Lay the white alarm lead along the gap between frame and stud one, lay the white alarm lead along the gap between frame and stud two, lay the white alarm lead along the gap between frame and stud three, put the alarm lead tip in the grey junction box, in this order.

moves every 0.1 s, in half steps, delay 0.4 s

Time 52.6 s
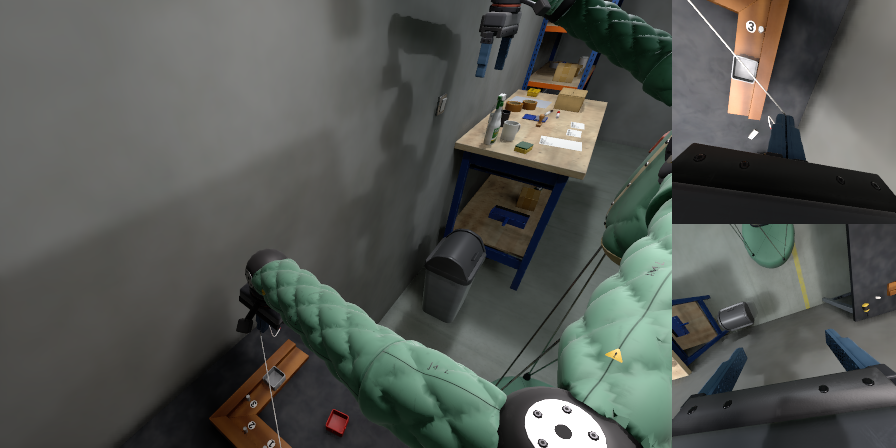C536 R597549478500600500433500426110e683513569 L455669375480597513419476553000e547580275

L420500455510504517500
L417504446511504515500
L421510443511504515500
L426520440507502512500e490536522
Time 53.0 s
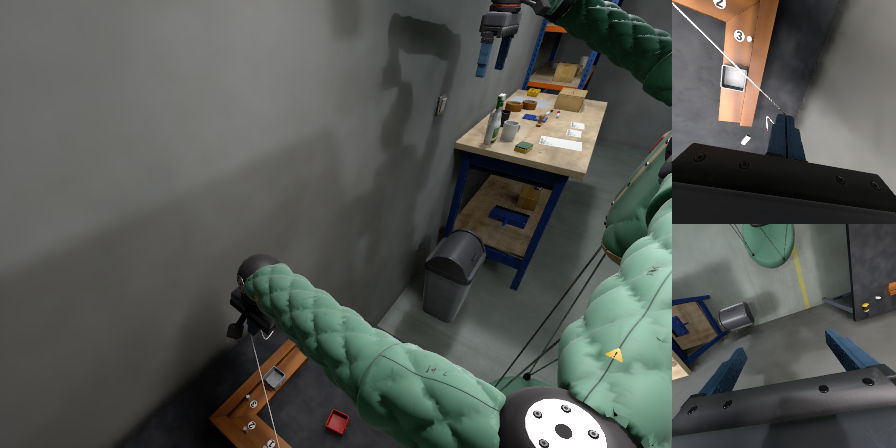C536 R597548479500600500433500426110e683513569 L448669372476596516420471552000e547581275

L432528442504500509500
L444534451502500507500
L457540465503500505500
L473548483
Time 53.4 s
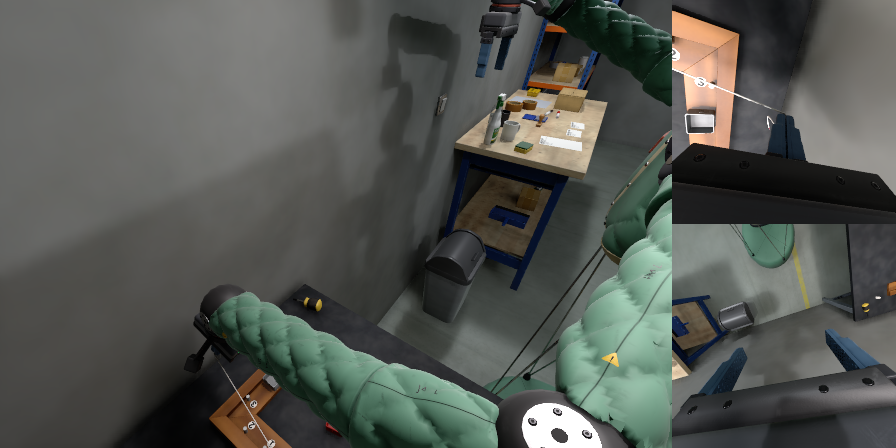C536 R596549478500600500433500426110e683513569 L430672360466591524425459552000e547582275

L487552501
L499542514
L504532517
L503514511
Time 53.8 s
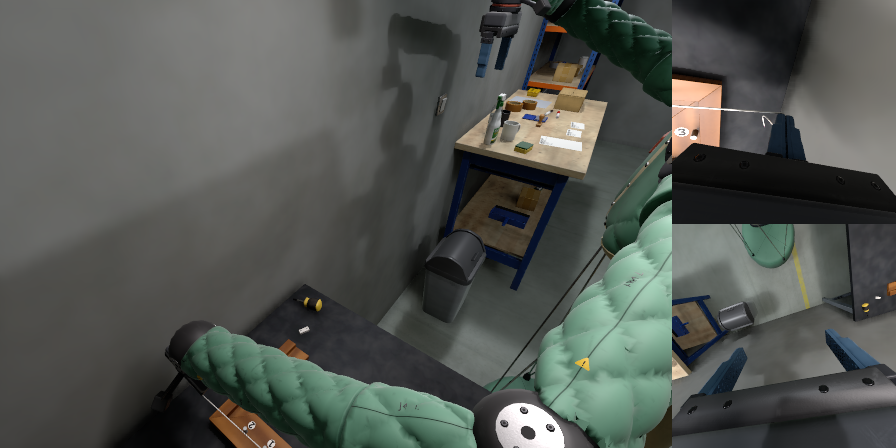C536 R597548478500600500433500426110e683513569 L418681350464589526427455551000e546589280

R504498499 L502500507
hold
hold
hold
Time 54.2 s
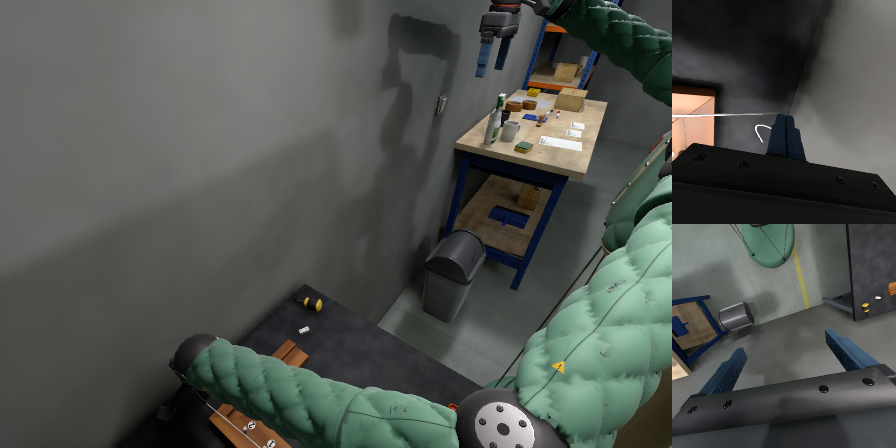C536 R597548478500600500433500426110e683513569 L417691352464589526427455551000e545597284

hold
hold
hold
L501494504
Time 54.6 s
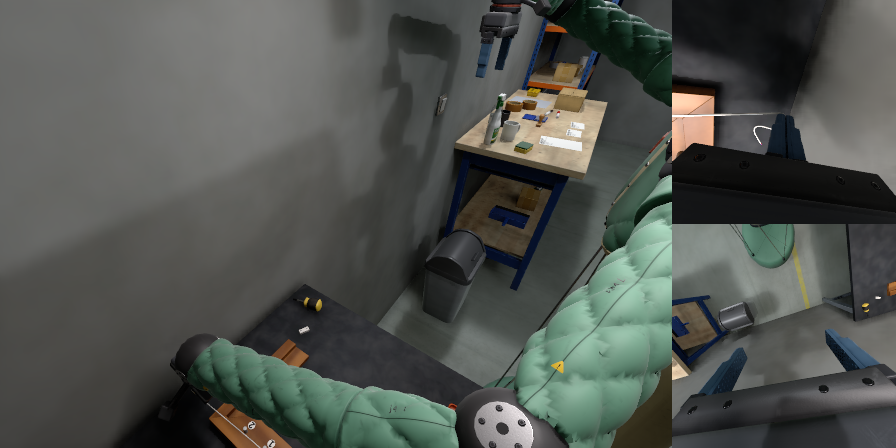C536 R597549478500600500433500426110e683513569 L417691352463589526427455551000e545598284

L500494506
L508504516
L519514530
L538514545500500500500
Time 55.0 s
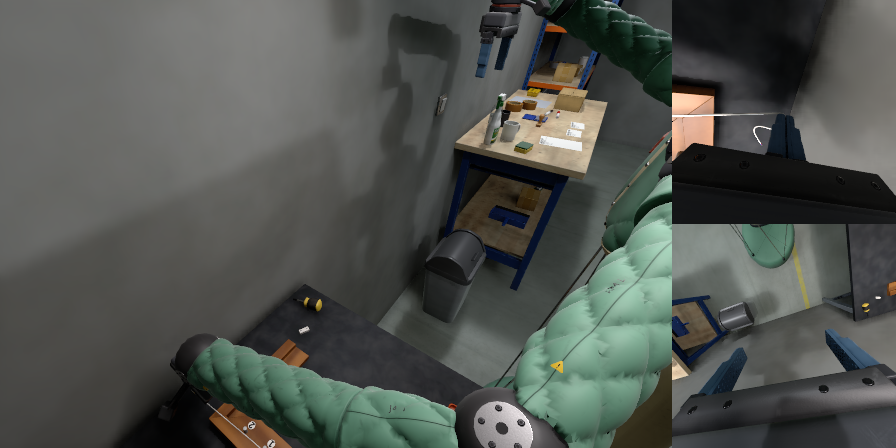C536 R597549478500600500433500426110e683513569 L417691352463590525427455551000e545598284

L557506560499500498500
L574498560495500495500
L585496556493502488500
R506496500 L590494543490506483500
